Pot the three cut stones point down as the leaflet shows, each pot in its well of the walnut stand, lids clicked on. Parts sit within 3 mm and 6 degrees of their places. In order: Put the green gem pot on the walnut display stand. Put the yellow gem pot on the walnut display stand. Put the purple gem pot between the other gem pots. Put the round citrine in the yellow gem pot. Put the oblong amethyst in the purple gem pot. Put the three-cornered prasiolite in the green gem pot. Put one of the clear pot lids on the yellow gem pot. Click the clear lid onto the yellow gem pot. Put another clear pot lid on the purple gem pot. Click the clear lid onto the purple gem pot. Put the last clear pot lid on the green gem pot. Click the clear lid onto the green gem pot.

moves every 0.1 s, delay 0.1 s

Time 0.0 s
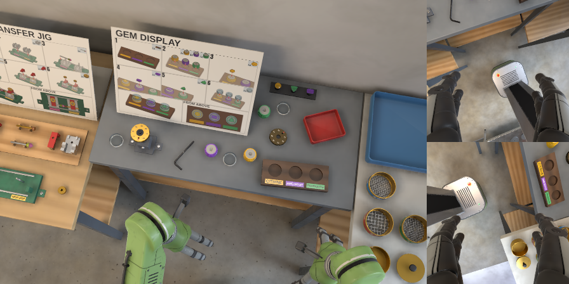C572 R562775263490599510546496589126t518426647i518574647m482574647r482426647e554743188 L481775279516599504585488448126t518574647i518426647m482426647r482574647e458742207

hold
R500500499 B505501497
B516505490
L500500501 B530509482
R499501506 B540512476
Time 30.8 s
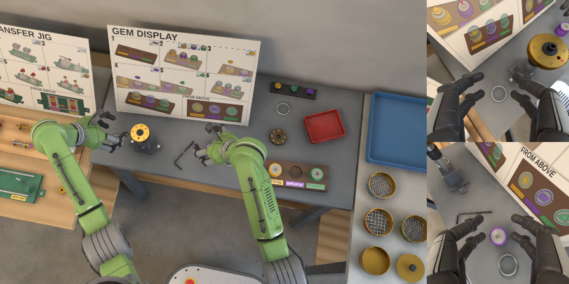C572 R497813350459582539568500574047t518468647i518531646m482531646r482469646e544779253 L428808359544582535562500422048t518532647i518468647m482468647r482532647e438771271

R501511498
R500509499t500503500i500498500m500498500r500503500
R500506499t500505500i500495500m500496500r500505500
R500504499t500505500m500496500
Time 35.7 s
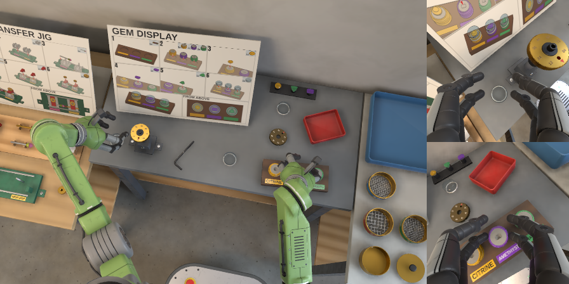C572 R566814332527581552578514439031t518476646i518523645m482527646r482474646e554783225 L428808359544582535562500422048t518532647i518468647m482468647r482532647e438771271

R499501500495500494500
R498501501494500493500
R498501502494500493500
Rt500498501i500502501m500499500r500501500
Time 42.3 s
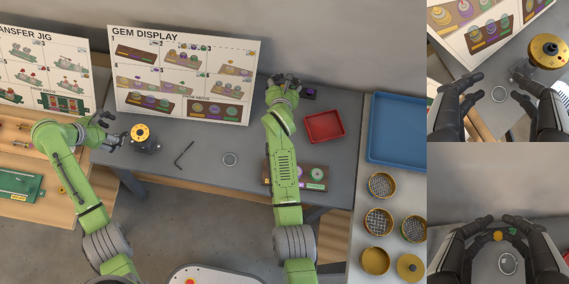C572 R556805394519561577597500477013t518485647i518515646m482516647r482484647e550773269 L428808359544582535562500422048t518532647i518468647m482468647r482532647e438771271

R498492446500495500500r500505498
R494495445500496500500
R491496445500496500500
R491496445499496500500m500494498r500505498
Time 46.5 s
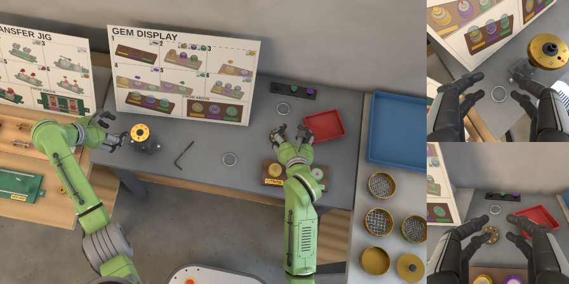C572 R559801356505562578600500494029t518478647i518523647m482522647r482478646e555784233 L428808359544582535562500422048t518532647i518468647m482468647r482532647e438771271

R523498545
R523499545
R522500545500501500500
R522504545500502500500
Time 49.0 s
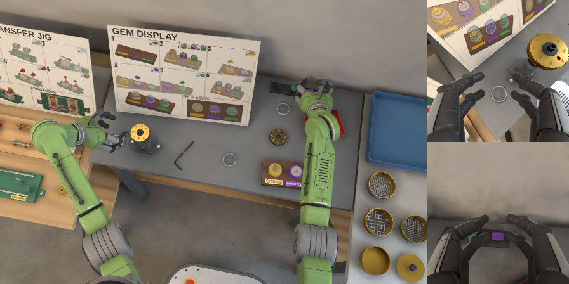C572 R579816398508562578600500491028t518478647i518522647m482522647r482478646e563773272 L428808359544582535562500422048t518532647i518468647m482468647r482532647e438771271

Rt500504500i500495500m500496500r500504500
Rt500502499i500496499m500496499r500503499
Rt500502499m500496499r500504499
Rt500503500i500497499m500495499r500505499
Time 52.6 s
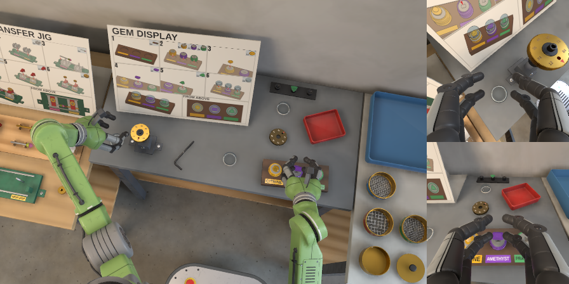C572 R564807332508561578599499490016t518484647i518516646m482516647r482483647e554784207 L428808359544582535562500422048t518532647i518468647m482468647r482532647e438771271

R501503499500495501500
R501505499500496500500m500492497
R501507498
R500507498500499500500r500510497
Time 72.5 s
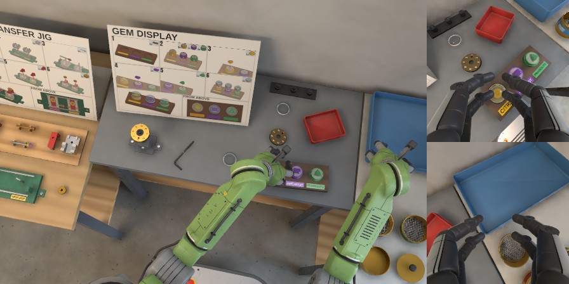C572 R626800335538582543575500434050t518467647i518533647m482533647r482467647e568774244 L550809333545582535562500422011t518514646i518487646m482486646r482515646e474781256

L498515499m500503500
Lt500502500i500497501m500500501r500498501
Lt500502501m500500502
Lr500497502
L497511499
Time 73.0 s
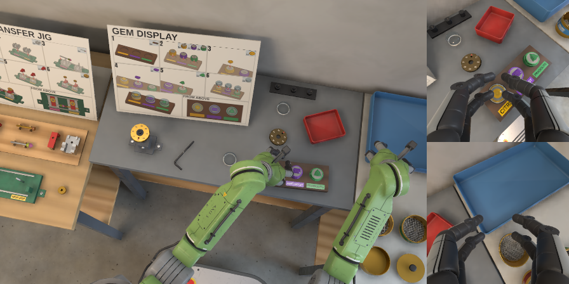C572 R626800335538582543575500434050t518467647i518533647m482533647r482467647e568774244 L550810333545582535562500422010t518513646i518487646m482486645r482515645e474781256

L496497500m500500502
L493482502m500500502
L484475505m500500501r500498501
L473478506t500502500i500498501m500498500r500502500
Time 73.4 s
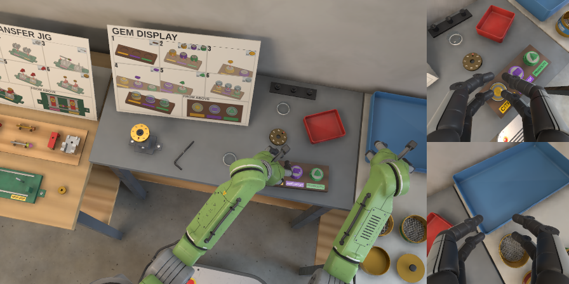C572 R627800335538582543575500434050t518467647i518533647m482533647r482467647e569774244 L548805334544583535562500422012t518514647i518486646m482486648r482513647e473779256

L462489508t500508500i500492501m500493499r500509500
L455498510t500513500i500487500m500487499r500514499
L453506512t500516500i500484500m500484500r500517500
L455511512m500487500
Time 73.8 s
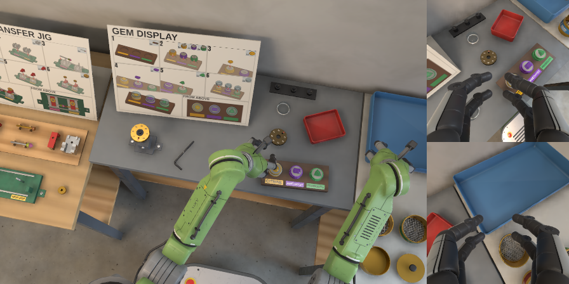C572 R626800335538582543575500434050t518467647i518533647m482533647r482467647e568774244 L532802338544583535562500422030t518523647i518477647m482478647r482522647e467779254

L461517510501499500500r500508500
L469519507
L481519503
L492515501500500500500
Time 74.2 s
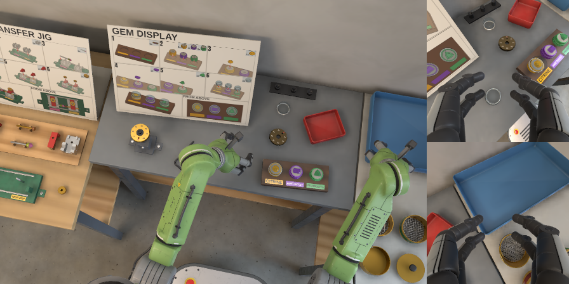C572 R626800335538582543575500434050t518467647i518533647m482533647r482467647e568774244 L517809343545582536562500422048t518532647i518468647m482467647r482532647e463782251

L497510500
hold
hold
hold
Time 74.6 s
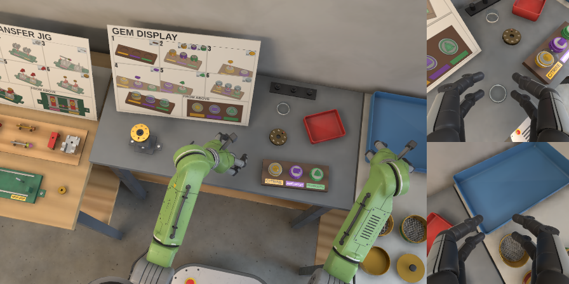C572 R626800335538582543575500434050t518467647i518533647m482533647r482467647e568774244 L516812343545582535562500422048t518532647i518468647m482467647r482533647e463783251

L500506498
L500512498
L499514499
L499511500t500496500i500503500m500503500r500496500
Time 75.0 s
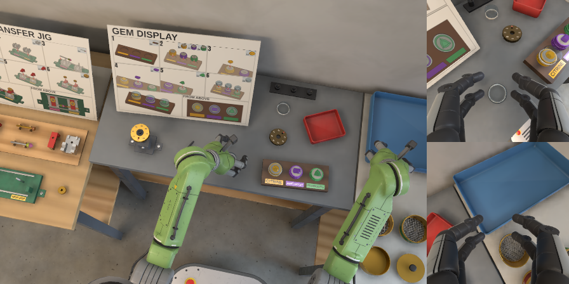C572 R626800335538582543575500434050t518467647i518533647m482533647r482467647e568774244 L516816343545582535562500422048t518532647i518468647m482467647r482533647e463783250

L499509499t500494500i500505500m500506500r500494500
L500506499i500505500
Lt500495500i500506500m500506500r500494500
Lt500497499i500504499m500504499r500495499
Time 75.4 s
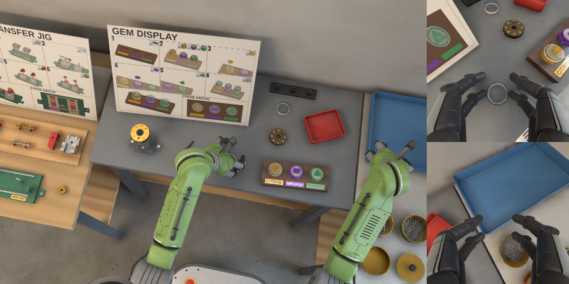C572 R626800335538582543575500434050t518467647i518533647m482533647r482467647e568774244 L516819343545582535562500422038t518527647i518473647m482472647r482528647e462784250

Lt500497499i500504499m500505499r500495499
Lt500499500i500501500m500503499r500497499
L499498499m500504499
L502489499r500497499
L507480498m500505499r500496499e503497505
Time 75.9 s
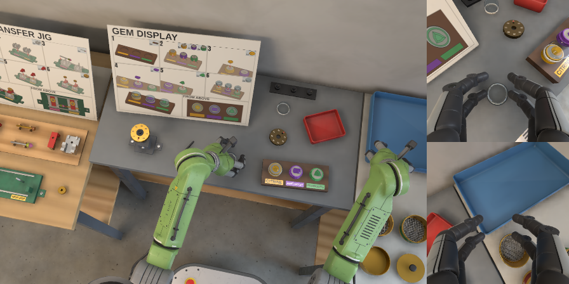C572 R626800335538582543575500434050t518467647i518533647m482533647r482467647e568774244 L516819343544582535562500422032t518524647i518476647m482473647r482527647e462784250

L519475495e507495507
L530475492m500506499r500495499e510494509
L540477491e514493511
L545482490m500507499r500494499
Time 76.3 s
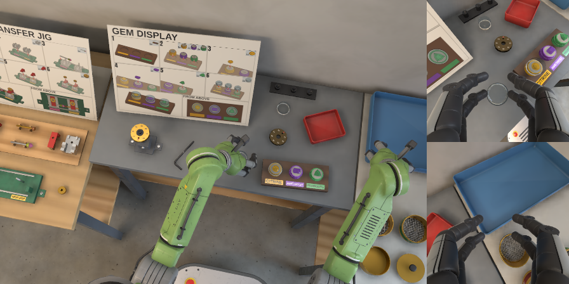C572 R626800335538582543575500434050t518467647i518533647m482533647r482467647e568774244 L525809341544582536563500422032t518524647i518476647m482473647r482527647e465782252

L548485489
L548488488m500507499r500493499
L549490488m500507499
L548493489m500508499r500492499
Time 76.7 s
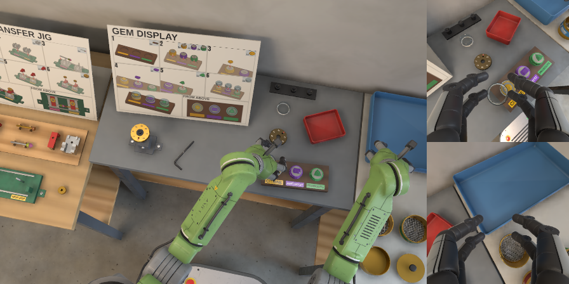C572 R626800335538582543575500434050t518467647i518533647m482533647r482467647e568774244 L546803336544582535563500422032t518524647i518476647m482474647r482527647e472779257

L544500490m500508498
L537508491r500491498
L524512494m500509498
L511513496
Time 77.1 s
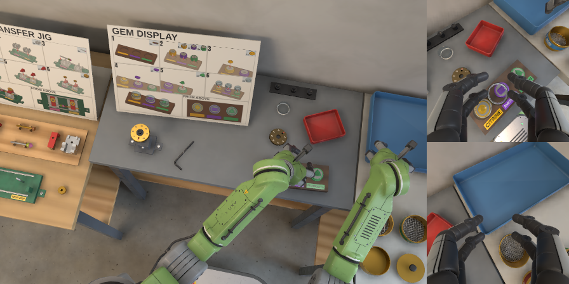C572 R627800335538582543575500434050t518467647i518533647m482533647r482467647e568774244 L565805332544583535563500422032t518524647i518476647m482474647r482526647e483777260

L502509498m500509498r500490498
Lm500510497r500490497
hold
Lr500489497
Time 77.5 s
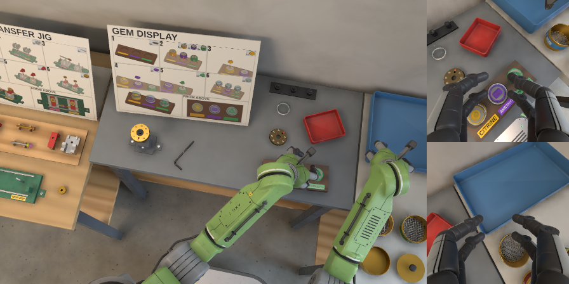C572 R626800335538582543575500434050t518467647i518533647m482533647r482467647e568774244 L566808332544582535562500422032t518524647i518476647m482474647r482526647e483777260

hold
L499500499m500511497r500489497
L499504499
L499509499r500488497
L499510499
L499508499m500512496
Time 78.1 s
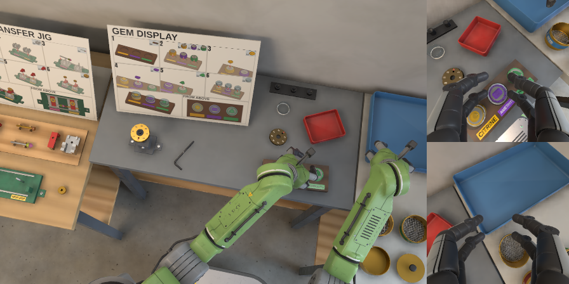C572 R626800335538582543575500434050t518467647i518533647m482533647r482467647e568774244 L566810332545582535562500422032t518524647i518476647m482474647r482526647e482778259

L499505500r500487496
L499504500t500503500i500497500m500510496r500490497
Lt500508500i500492500m500504497r500496497
Lm500503497r500497497
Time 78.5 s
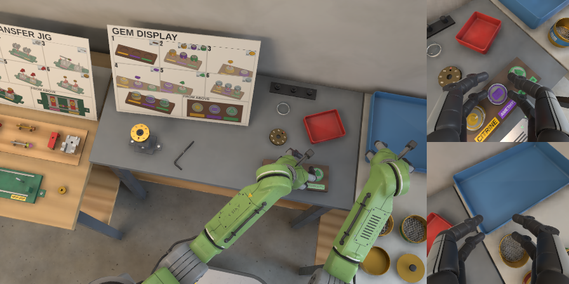C572 R626800335538582543575500434050t518467647i518533647m482533647r482467647e568774244 L566813332544582535562500422035t518525647i518475647m482474646r482526647e482779259

Lm500502498r500498498
Lm500501499r500499499
Lm500501500r500499500
Lm500500501r500501500
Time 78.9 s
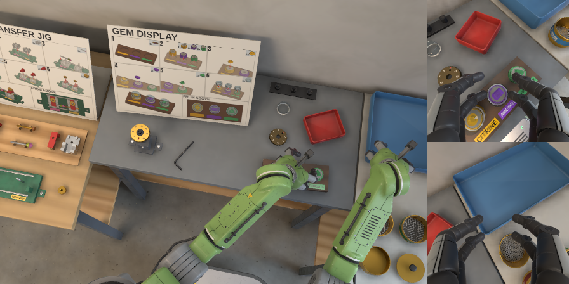C572 R626800335538582543575500434050t518467647i518533647m482533647r482467647e568774244 L566813332545582535562500422047t518532647i518468647m482473645r482527645e482779259

Lm500499501
Lm500498501r500502501
Lm500497501r500503501
Lm500497501r500504501
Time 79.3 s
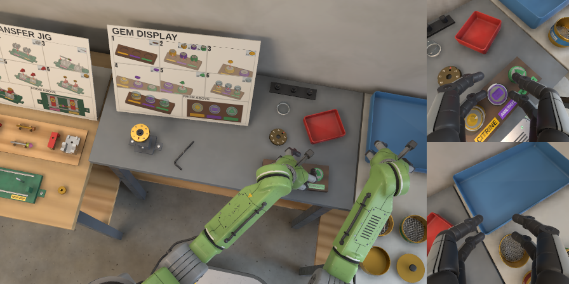C572 R626800335538582543575500434050t518467647i518533647m482533647r482467647e568774244 L566813332545582535562500422048t518532647i518468647m482471646r482529646e482779259

Lt500502500i500499500m500496501r500504501
Lm500497500
L498499499
Li500499500r500501500
L499499499
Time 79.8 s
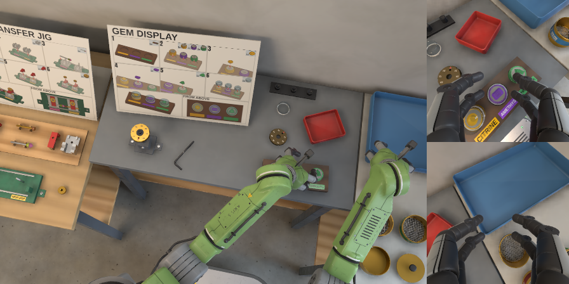C572 R626800335538582543575500434050t518467647i518533647m482533647r482467647e568774244 L565813332545582535562500422050t518533647i518467647m482467647r482533647e482779259

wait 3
L499494499
L499489499t500497500i500503500m500503500r500497500
L499487499t500491500i500509500m500508500r500491500
L498489499t500488500i500512500m500512500r500488500
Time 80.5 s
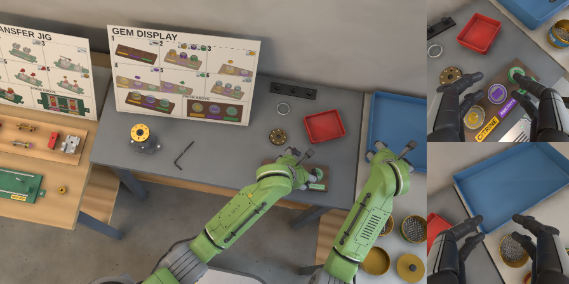C572 R626800335538582543575500434050t518467647i518533647m482533647r482467647e568774244 L566811332545582535562500422050t518533647i518467647m482467647r482533647e482779259

L498493499t500488500i500512500m500512500r500488500
L498496499t500488500i500512500m500512500r500488500
L499498500t500497499i500504499m500504499r500496499
L499500500t500493498i500510497m500509497r500490497
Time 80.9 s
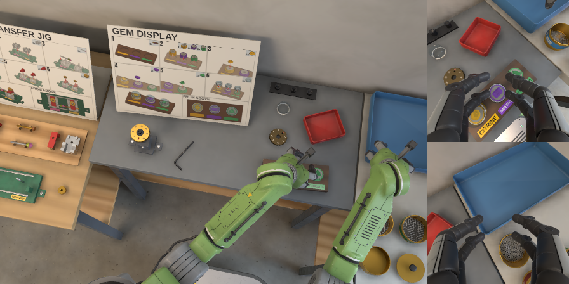C572 R626800335538582543575500434050t518467647i518533647m482533647r482467647e568774244 L565808332545582535562500422022t518519647i518480647m482480647r482520647e482778259

L499502499t500498500i500503500m500504500r500497500
L499504499t500497500i500504500m500503500r500496500
L499507499t500501501i500499501m500498501r500501501
L498510499t500499500i500502500m500501500r500498500
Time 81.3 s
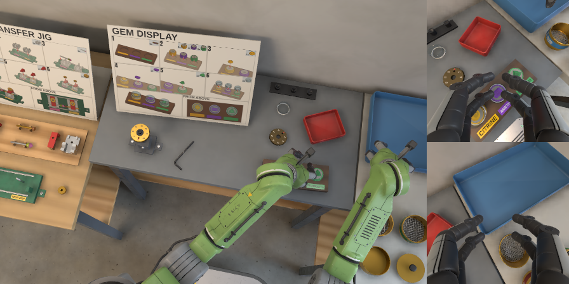C572 R626800335538582543575500434050t518467647i518533647m482533647r482467647e568774244 L565809332545582535562500422011t518514646i518486646m482486646r482514646e482778259

L498512499t500495498i500506498m500506498r500494498
L498514499t500492497i500511496m500511496r500489496
L498515499t500501501i500498501m500500501r500501501
hold
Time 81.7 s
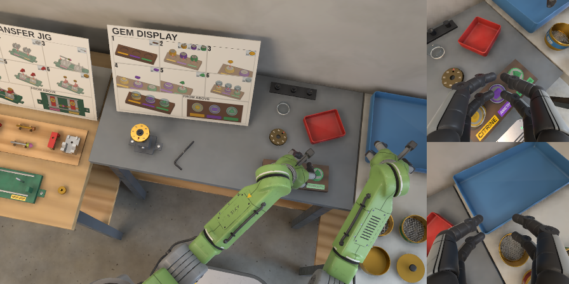C572 R626800335538582543575500434050t518467647i518533647m482533647r482467647e568774244 L566809332545581536563500422002t518510645i518492644m482488645r482512645e482778259

Lt500505502m500494504r500506504
Lm500493504r500507504
L496509500m500492505r500508505
L497495502m500490505
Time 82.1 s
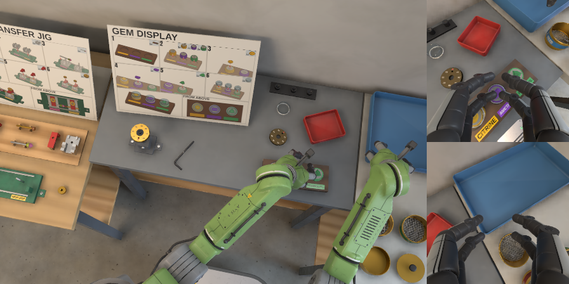C572 R626800335538582543575500434050t518467647i518533647m482533647r482467647e568774244 L566810332545582536563499422011t518514647i518487647m482491644r482510644e482778259

L497479508500499501500m500489505r500509505
L498472521501498500500r500507503
L496476534501497499500t500502500i500498500m500499499r500501499
L494488544501496499500t500508500i500492500m500496498r500504498
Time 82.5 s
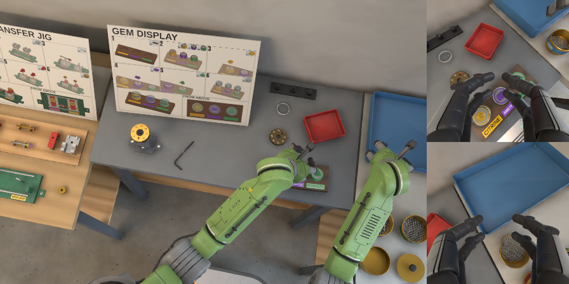C572 R627800335538582543575500434050t518467647i518533647m482533647r482467647e568774244 L565803336544582536564500423011t518514647i518486647m482482649r482518649e484775262

L494495550502495499500t500513500i500487500m500491498r500509498
Re500499501 L494501553502495499500t500516500i500483500m500486499r500514499e510492531
L493504553501495498500
L493507553501495498500
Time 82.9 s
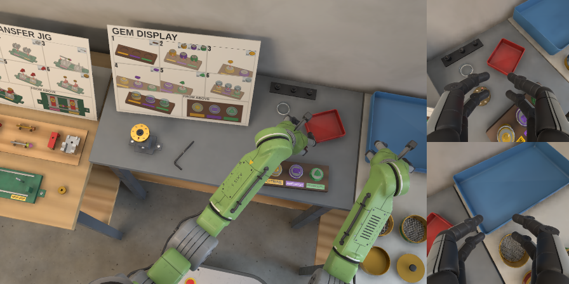C572 R626800335538582543575500434050t518467647i518533647m482533647r482467647e568774244 L563801357542581540568500427035t518526647i518475647m482475647r482525647e489770274

L493508551502495499500
L491514545502495499500
L490517536502496499500
L492519523502497499500
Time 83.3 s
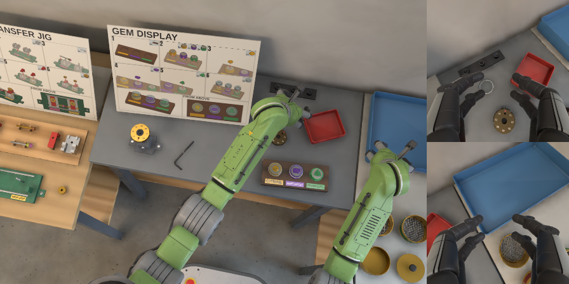C572 R626800335538582543575500434050t518467647i518533647m482533647r482467647e568774243 L561805378541580543573500432048t518532647i518468647m482468647r482532647e492764287

L494516511
L497510502
L498503499
hold
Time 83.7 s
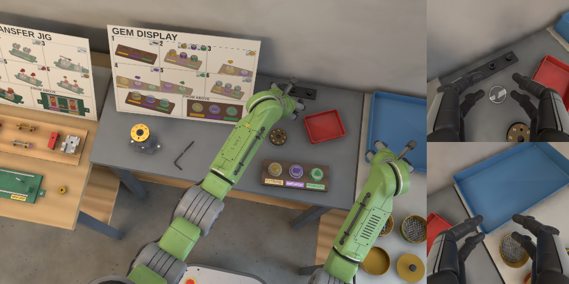C572 R626800335538582543575500434050t518467647i518533647m482533647r482467647e568774243 L559812385540580545575500434049t518532647i518467647m482468647r482532647e492763291

hold
L499506499
L499512499
L499513498
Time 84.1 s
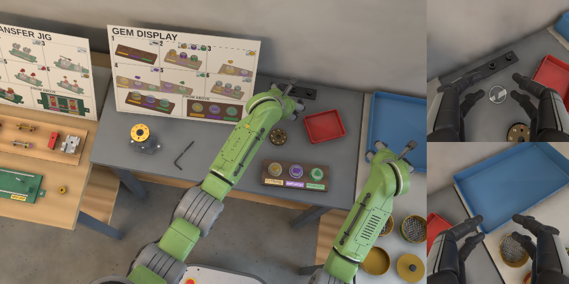C572 R626800335538582543575500434050t518467647i518533647m482533647r482467647e568774244 L559813385540579546575500434049t518532647i518467647m482468647r482532647e492764291

L499510499t500497500i500503500m500503500r500497500
L499509498t500495500i500505500m500505500r500494500
L499505499t500495500i500505500m500505500
L499502499t500495500i500505500m500505500r500494500
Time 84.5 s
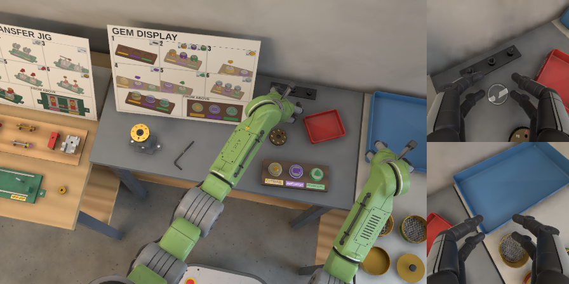C572 R626800335538582543575500434050t518467647i518533647m482533647r482467647e568774244 L559818385540580545575500434044t518530647i518469647m482470647r482530647e492765291

Lt500498499i500502499m500502499r500497499
Lt500498499i500504499m500504499r500496499
hold
Lr500496499
L499497498i500501500
L500488495
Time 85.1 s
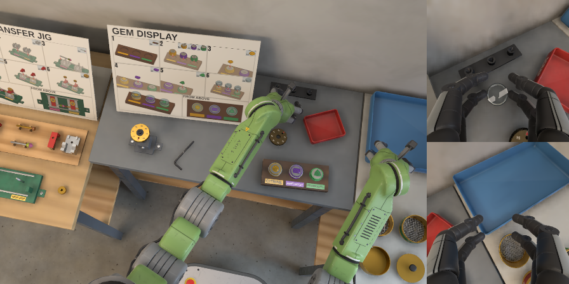C572 R626800335538582543575500434050t518467647i518533647m482533647r482467647e568774244 L559819385540579546575500434033t518525646i518476646m482473646r482526647e492765291

L503478490
L509472477500501499500
L514473463500503500500
L517478454500504500500
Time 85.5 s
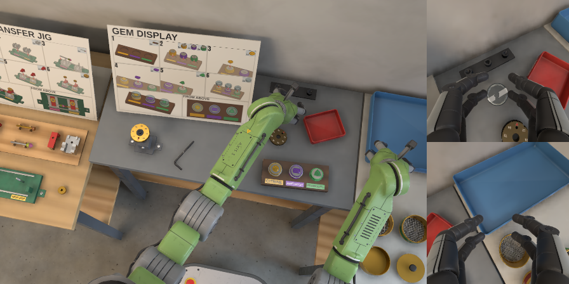C572 R626800335538582543575500434050t518467647i518533647m482533647r482467647e568774244 L561812380541579545575500433033t518525646i518476646m482473646r482526646e492766287

L519483450500504500500
L520487448500505500500
L521489448499506500500
L521491448499506500500
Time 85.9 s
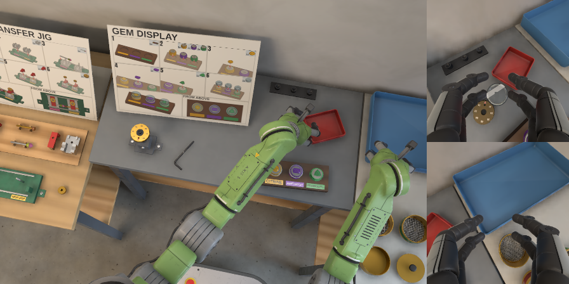C572 R627800335538582543575500434050t518467647i518533647m482533647r482467647e568774244 L569804360544579544570500429033t518525646i518476646m482473646r482526646e491770275

L521493448499505500500
L519500450500505500500
L517508456500504500500
L511514469499503500500
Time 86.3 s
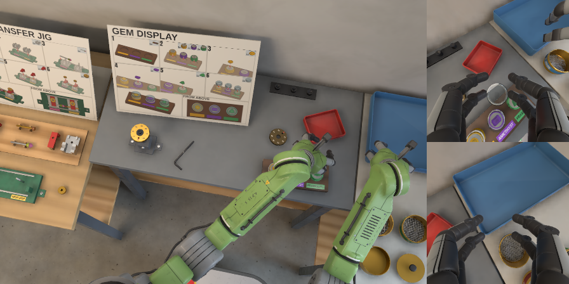C572 R627800335538582543575500434050t518467647i518533647m482533647r482467647e568774244 L577802339547579540565500424033t518525646i518476646m482473646r482526646e491773265

L506515484499502500500
L502510494
hold
hold
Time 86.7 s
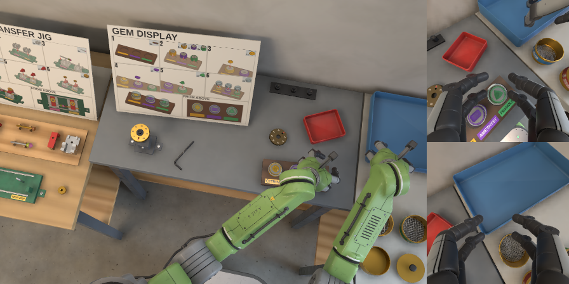C572 R626800335538582543575500434050t518467647i518533647m482533647r482467647e568774244 L581808330547579538563500422033t518525646i518476646m482473646r482526646e491775261

hold
L499504498
L499509498
L499510499
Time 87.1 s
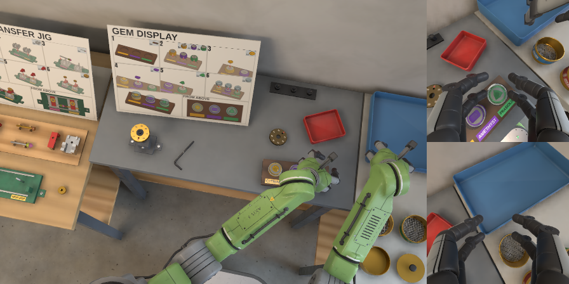C572 R626800335538582543575500434050t518467647i518533647m482533647r482467647e568774244 L581809330548579538562500422033t518525646i518476646m482473646r482526646e490775261

L499508499
L499506499
L499504499
L499501499t500502500i500498500m500502499r500499499
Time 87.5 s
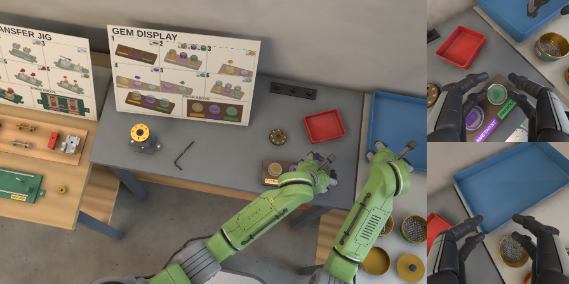C572 R626800335538582543575500434050t518467647i518533647m482533647r482467647e568774244 L581812330548579538562500422033t518525646i518476646m482473646r482526646e490777261

Lt500505501i500495501m500498500r500503500
Lt500507501i500492501m500496500r500505500
Lm500495501r500505501
Lr500504500
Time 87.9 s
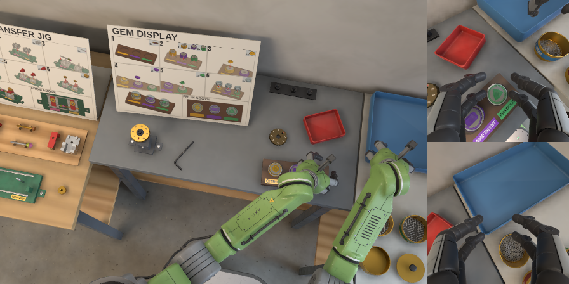C572 R626800335538582543575500434050t518467647i518533647m482533647r482467647e568774244 L581813330548579538562500422044t518530647i518471647m482470646r482529646e490777260

Lm500498500
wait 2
L499494500
L499489500t500497500i500503500m500503500r500497500
L498487499t500492500i500509500m500509500r500492500
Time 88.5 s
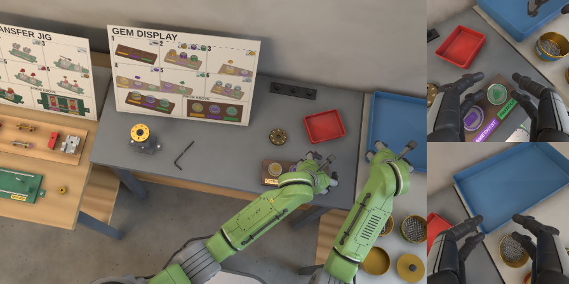C572 R626800335538582543575500434050t518467647i518533647m482533647r482467647e568774244 L581812330548579538562500422048t518532647i518468647m482468647r482532646e490777261

L498490499t500488500i500512500m500512500r500488500
L498493499t500488500i500512500m500512500r500488500
L498496499t500489500i500511500m500511500r500488500
Lt500497499i500505499m500505499r500496499
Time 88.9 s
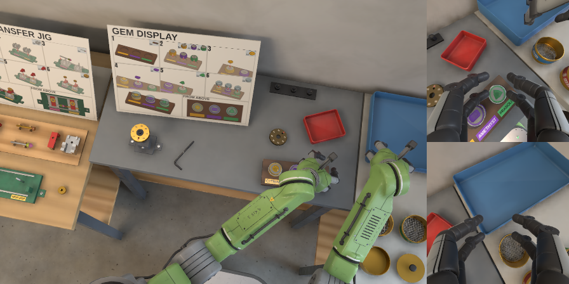C572 R626800335538582543575500434050t518467647i518533647m482533647r482467647e568774244 L581808330548579538562500422026t518521647i518479647m482478647r482522646e490775261

L499500499t500499500i500502500m500502500r500499500
L499502499t500499500i500501500m500501500r500499500
L499504499t500496499i500504499m500504499r500496499
L499507499t500499500i500502500m500502500r500499500
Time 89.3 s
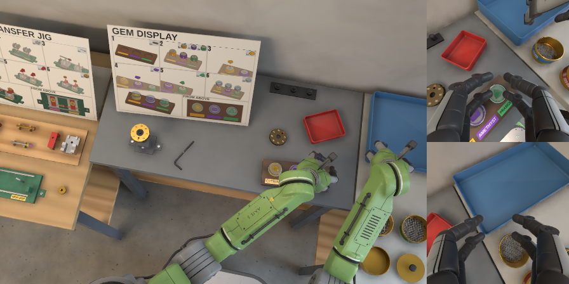C572 R626800335538582543575500434050t518467647i518533647m482533647r482467647e568774244 L581808330548579538562500422015t518516646i518484647m482484646r482517646e490776261

L499509499t500499500i500503500m500502500r500499500
L498512499t500499500i500503499m500503500r500498500
L498515499
Lt500498500r500497500
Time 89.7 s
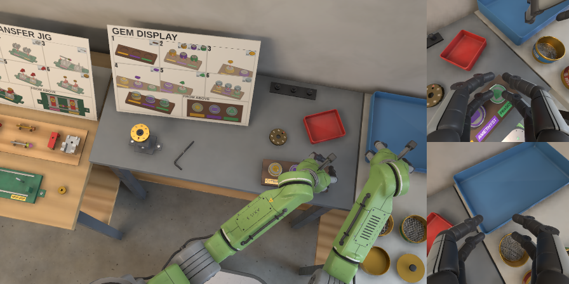C572 R626800335538582543575500434050t518467647i518533647m482533647r482467647e568774244 L581809330548579539562500422011t518514646i518487646m482485646r482515646e490776261

L499514498
Lt500499500i500501500m500504500
Lt500502500i500497501m500501501r500499501
L498511499
L497494498m500502501
